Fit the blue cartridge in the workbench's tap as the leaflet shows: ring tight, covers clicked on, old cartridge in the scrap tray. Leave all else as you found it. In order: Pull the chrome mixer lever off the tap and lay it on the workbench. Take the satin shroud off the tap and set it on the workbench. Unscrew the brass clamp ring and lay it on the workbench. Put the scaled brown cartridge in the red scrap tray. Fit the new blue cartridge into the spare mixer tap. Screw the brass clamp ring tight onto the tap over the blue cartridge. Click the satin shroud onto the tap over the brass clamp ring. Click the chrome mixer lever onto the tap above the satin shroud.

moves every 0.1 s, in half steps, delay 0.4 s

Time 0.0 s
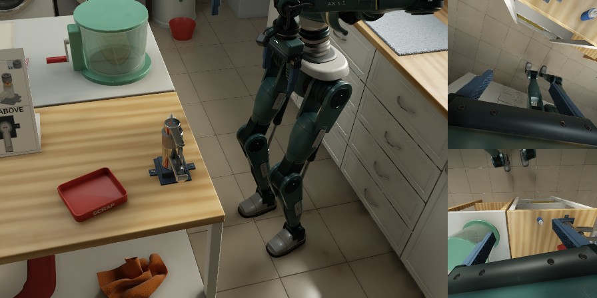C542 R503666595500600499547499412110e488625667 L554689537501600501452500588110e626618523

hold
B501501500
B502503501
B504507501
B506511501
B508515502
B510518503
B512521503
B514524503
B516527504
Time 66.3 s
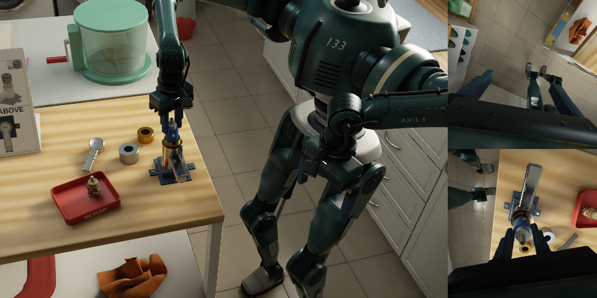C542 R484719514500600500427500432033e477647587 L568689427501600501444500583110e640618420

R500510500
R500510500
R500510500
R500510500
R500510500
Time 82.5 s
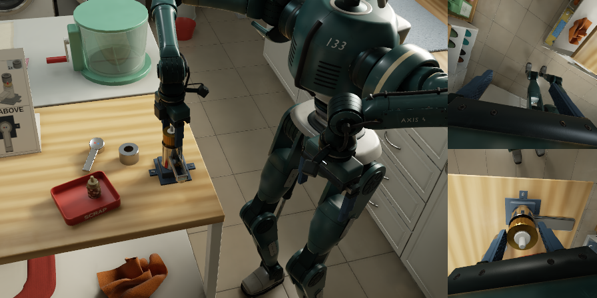C542 R484726514500600500561500421060e476653587 L567689427501600501444500583110e640618420

R500500500
R500500500500502500478
hold
R500500500500500500500
hold
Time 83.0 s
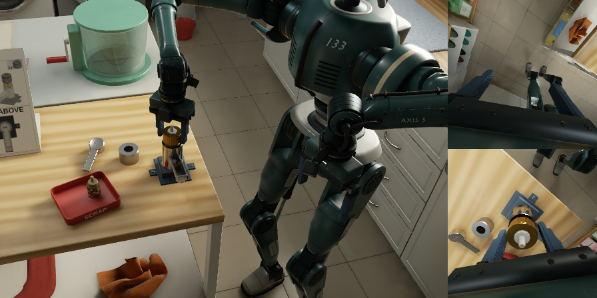C542 R484726514500600500591500459060e476653587 L568689427501600501444500583110e640618420

R500500500500524500500
R500500500500568500500
R500500500500600500500e500500500
R500500500500612500500
R500500500500612500500
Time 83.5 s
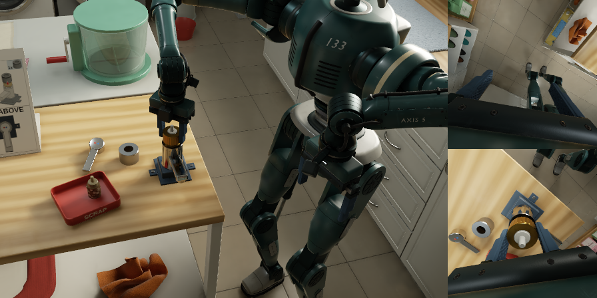C542 R484726514500600500591500458051e476653587 L568689427501600501444500583110e640618420

R500500500500610500500e500496497
R500500500501612502500
R500500500501612502500
R500500500501612502500
R500500500501612502500
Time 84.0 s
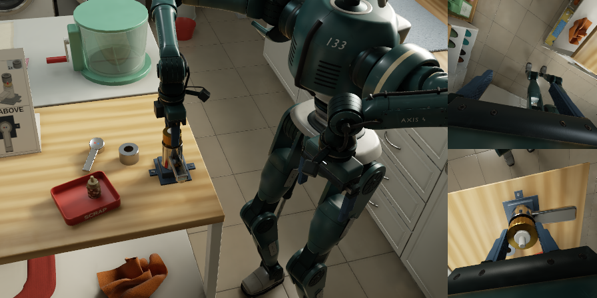C542 R484726514500600500522500402051e476653587 L568689427501600501444500583110e640618420

R500500500500612500500e500496497
R500500500500612500500
R500500500502612499500
R500500500500612500500
R500500500500612500500
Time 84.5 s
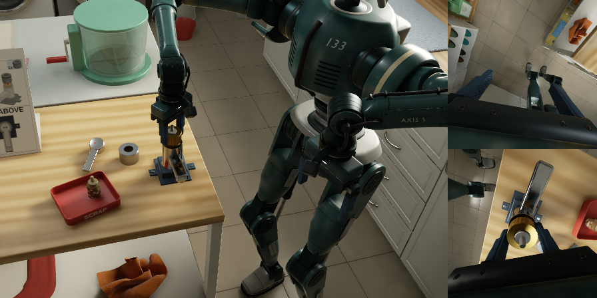C542 R484726514500600500428500430051e476654587 L568689427501600501444500583110e640618420

R500500500502614499500e500496500
R500500500502612499500
R500500500502612499500
R500500500500610500500
R500500500501612502500
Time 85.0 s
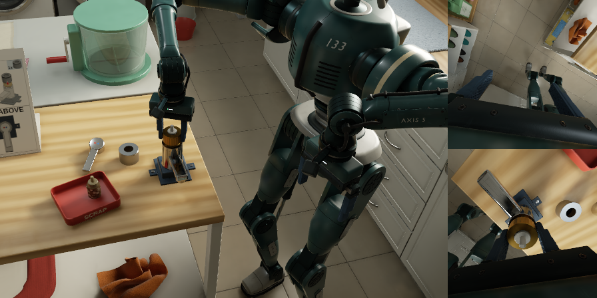C542 R484727514500600499403500525051e476654587 L568689427501600501444500583110e640618420

R500500500501612502500e499494496
R500500500501612502500
R500500500503610500500
R500500500502610499500
R500500500503588500500
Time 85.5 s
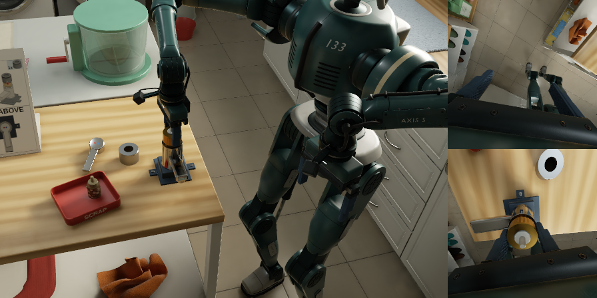C542 R484727514500600499471501596051e476654587 L567689427501600501444500583110e641619421

R500500500503546500500
hold
hold
hold
R500500500502500499510
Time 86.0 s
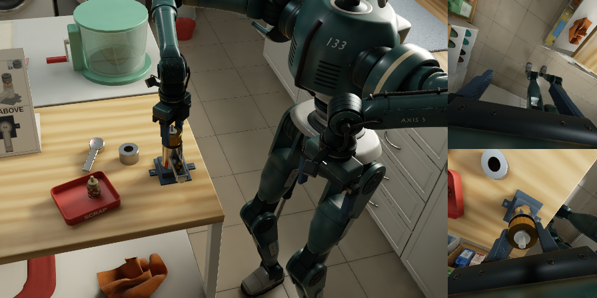C542 R484727514500600499556501583051e476654587 L568689427501600501444500583110e640618420

hold
hold
hold
R500500500500474500500
R500500500500432500500e500492500
R500500500500400500500
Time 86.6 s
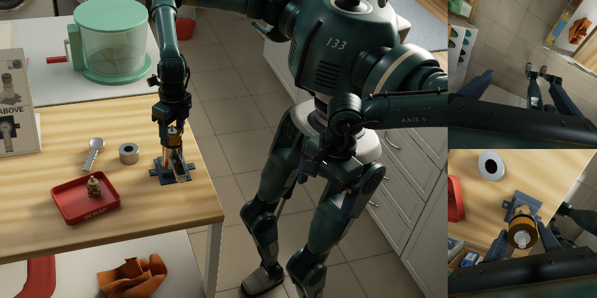C542 R484727514500600500558500582061e476655587 L568689427501600501444500583110e640618420

R500500500500390500500
R501500502499388498500
R501500502499388498500
R500500500500388500500e500494500
R500500500500388500500
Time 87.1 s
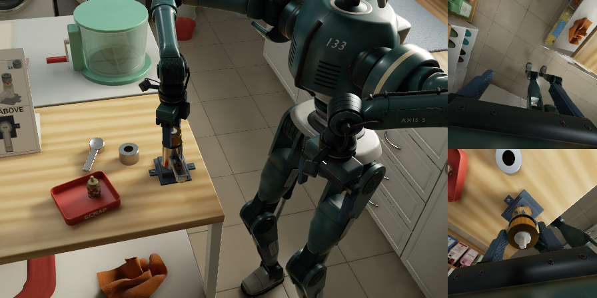C542 R484727514500600500519500598061e476654587 L568689427501600501444500583110e640618420

R500500500500388500500
R500500500500390500500
R500500500500390500500e500496500
R500500500499390498500
R500498500499388498500
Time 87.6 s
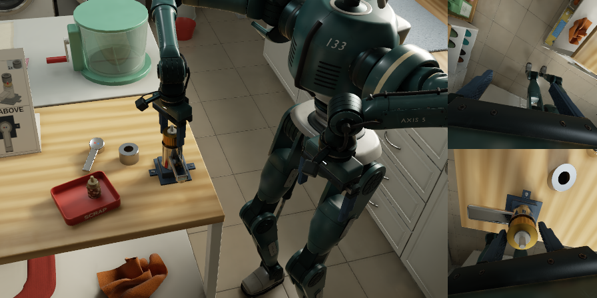C542 R484727514500600500426500567061e476653587 L568689427501600501444500583110e640618420

R500500500500388500500
R500500500500390500500e500494493
R500500500500388500500
R499500498500388500500
R500502500500388500500
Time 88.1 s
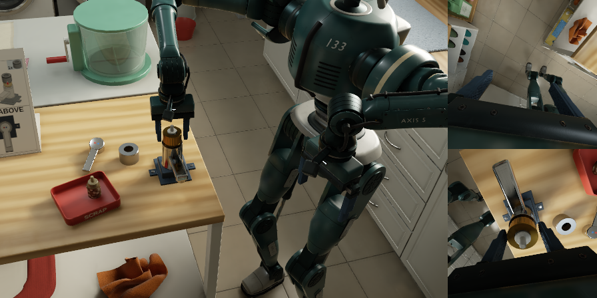C542 R484727514500600500404500472061e476654587 L568689427501600501444500583110e640619420

R500500500499390498500
R500500500500388497500
R500500500500388500500e500492497
R500500500500388500500
R500498500500390500500
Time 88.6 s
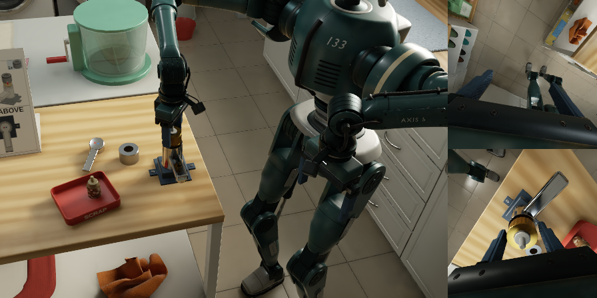C542 R484727514500600500473500404061e476653587 L568689427501600501444500583110e640618420

R500500500500390500500
R500502500500412500500
R500500500500454500500
hold
hold
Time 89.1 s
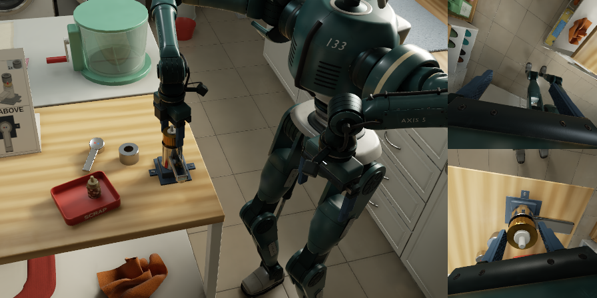C542 R484726514500600500568500427061e476653587 L568689427501600501444500583110e640618420

R500500500500502500477
hold
hold
hold
hold
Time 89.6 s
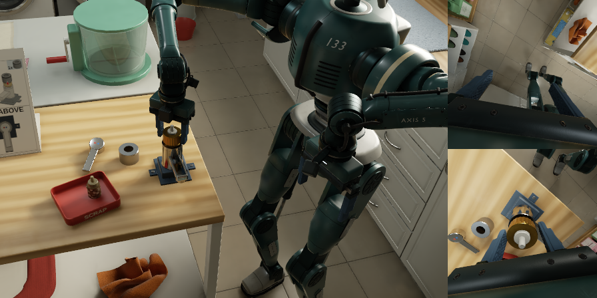C542 R484727514500600500591500459061e476653587 L568689427501600501444500583110e640618420

hold
R500500500500524500500
R500500500500568500500e500496500
R500500500500600500500
R500500500500610500500
R500500500500612500500
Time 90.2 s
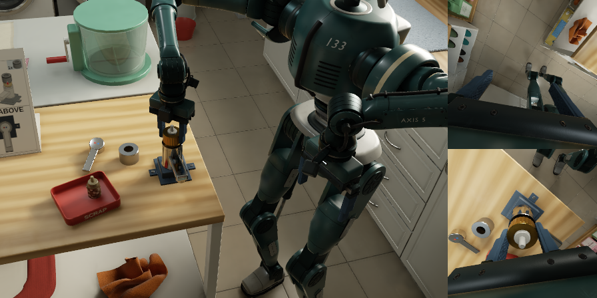C542 R484727514500600500591500459050e476653587 L568689427501600501444500583110e640618420

R500500500500612500500e500498497
R500500500500612500500
R500500500501610502500
R500500500501612502500
R500500500501612502500e499498496
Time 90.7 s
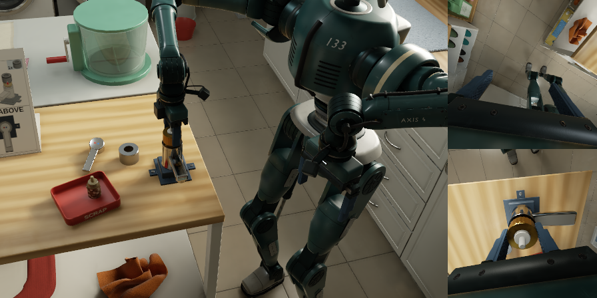C542 R484727514500600500531500405050e476653587 L568689427501600501444500583110e640618420

R500500500503612500500
R500500500503614500500
R500500500503612500500e500500500
R500500500503612500500
R500500500502612499500
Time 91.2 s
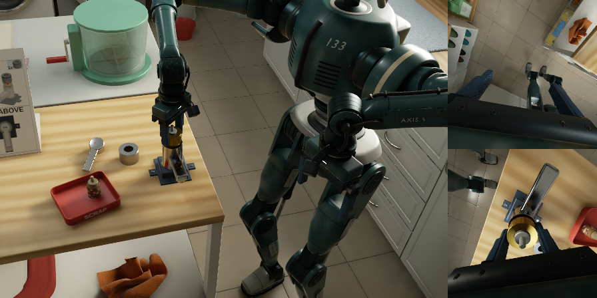C542 R484727514500600499436500423050e476653587 L567689427501600501444500583110e640618420

R500500500502614499500e499496496
R500500500502612499500
R500500500502612499500
R500500500502610499500
R500500500502610499500
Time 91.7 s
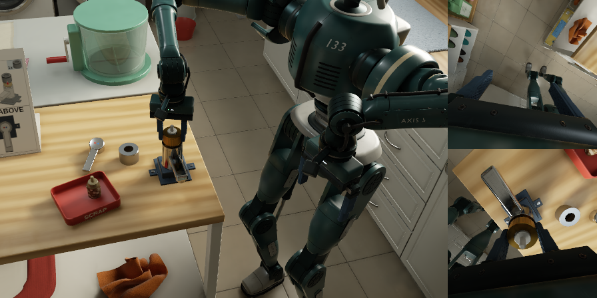C542 R484727514500600499401500515050e476654587 L568689427501600501444500583110e641619421

R500500500502612499500e500496500
R500500500502614499500
R500500500502612499500
R500500500502612499500
R500500500502588499500
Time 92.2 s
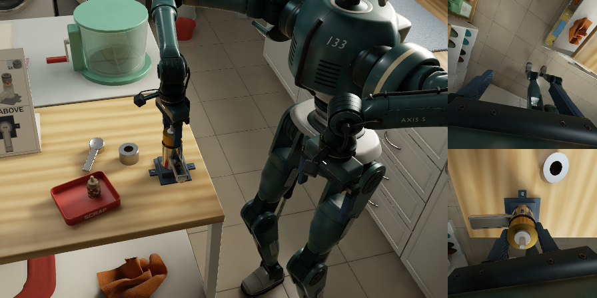C542 R484727514500600499460501592050e476654587 L568689427501600501444500583110e640618420

R500500500502544499500
hold
hold
R500500500502500499510
hold
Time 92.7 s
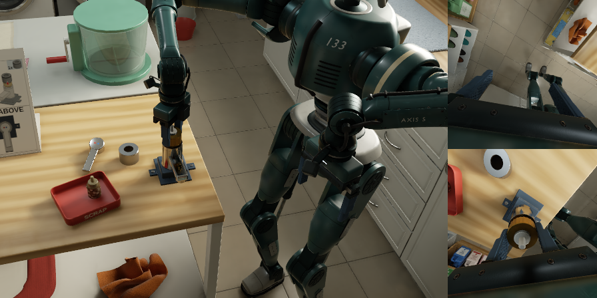C542 R484727514500600499553501585050e476655587 L568689427501600501444500583110e640618420

hold
hold
R500500500500492500500
R500500500500456500500e500492500
R500500500500414500500
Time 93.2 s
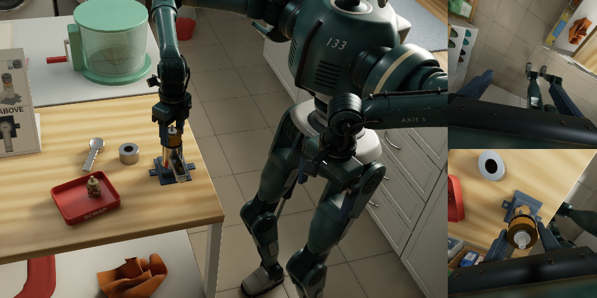C542 R484727514500600500557500582060e476655587 L568689427501600501444500583110e640618420

R500500500500392500500
R501500502500388500500
R501500502500390500500e500496497
R500500500499388498500
R500500500499388498500
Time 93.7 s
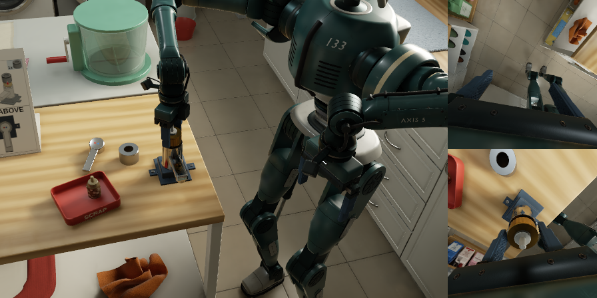C542 R484727514500600500529500596060e476654587 L568689427501600501444500583110e640618420

R500500500500388500500
R500500500500390500500e500494500
R500500500500388500500
R500500500500388500500
R500500500500388500500
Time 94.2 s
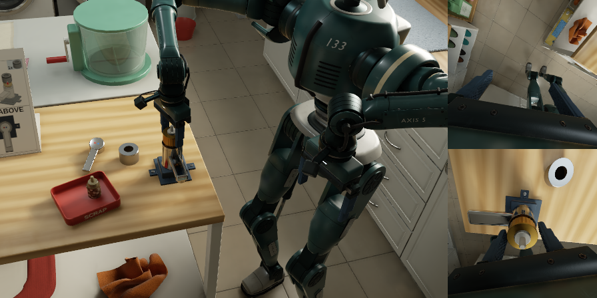C542 R484727514500600500433500575060e476654587 L568689427501600501444500583110e640618420

R500500500500388500500
R500500500499390498500e500494497
R500500500500390497500
R500498500500388500500
R500500500500386500500
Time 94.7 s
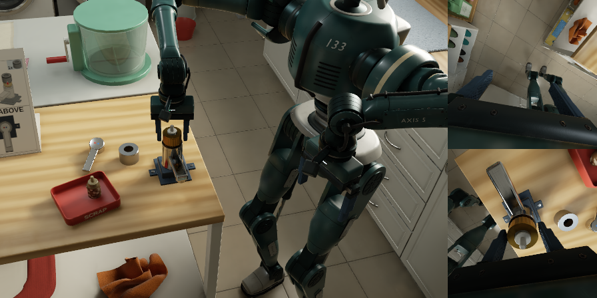C542 R484727514500600500402500482060e476654587 L568689427501600501444500583110e640619420

R500500500500388500500
R500500500500390500500e500496500
R500500500500390500500
R500500500500388500500
R500500500500388497500
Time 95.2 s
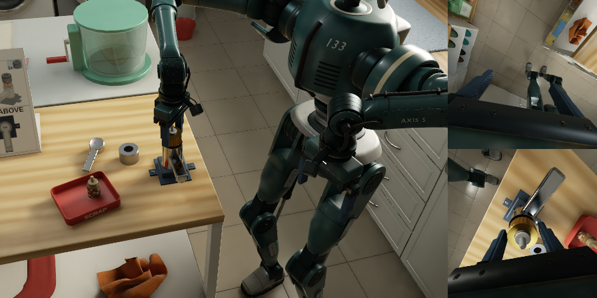C542 R484727514500600500464500407060e476653587 L568689427501600501444500583110e640618420

R500500500500388497500e500494500
R500500500500396500500
R500500500498434501500
R500500500500474500500
hold
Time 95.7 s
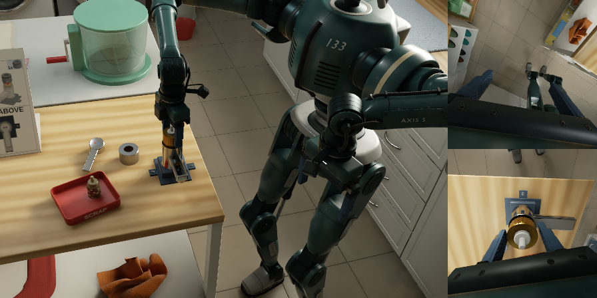C542 R484727514500600500560500420060e476653587 L568689427501600501444500583110e640618420

R500500500500500500478
hold
hold
hold
R500500500500508500500
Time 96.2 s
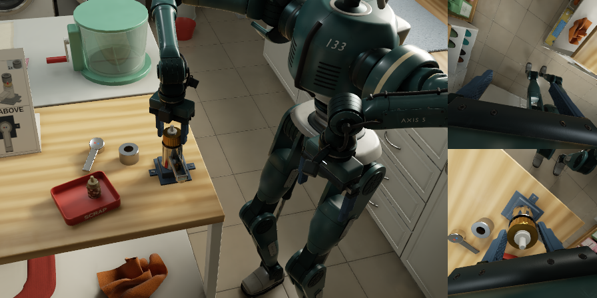C542 R484727514500600500591500459060e476653587 L568689427501600501444500583110e641619420

R500500500500544500500
R500500500500584500500
R500500500501604502500
R500500500501608502500e499496496
R500500500501608502500
